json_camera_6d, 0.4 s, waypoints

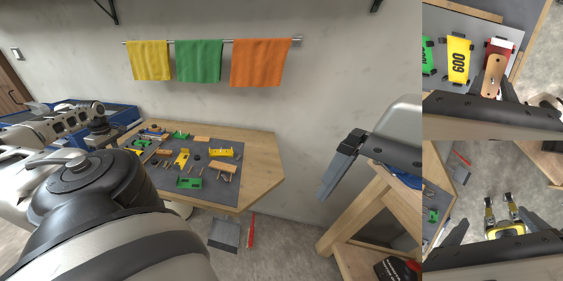R 181 91 138, 0 84 54, 56 44 -70, 110. L -415 68 599, 0 84 54, -26 52 -82, 34. Base. Head 56 32. Camera 433, 0 -84 -54
{"right": {"position": [0.181, 0.091, 0.138], "rotation": [0.829, -0.300, 0.472, 0.559, 0.444, -0.700], "gripper": 0.110}, "left": {"position": [-0.415, 0.068, 0.599], "rotation": [0.966, 0.140, -0.216, -0.257, 0.517, -0.816], "gripper": 0.034}, "base": [0.000, 0.000, 0.000], "head": [0.977, 0.566]}

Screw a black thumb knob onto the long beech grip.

{"right": {"position": [0.181, 0.091, 0.138], "rotation": [0.829, -0.300, 0.472, 0.559, 0.444, -0.700], "gripper": 0.110}, "left": {"position": [-0.415, 0.062, 0.595], "rotation": [0.964, 0.138, -0.228, -0.267, 0.518, -0.813], "gripper": 0.044}, "base": [0.000, 0.000, 0.000], "head": [0.972, 0.568]}
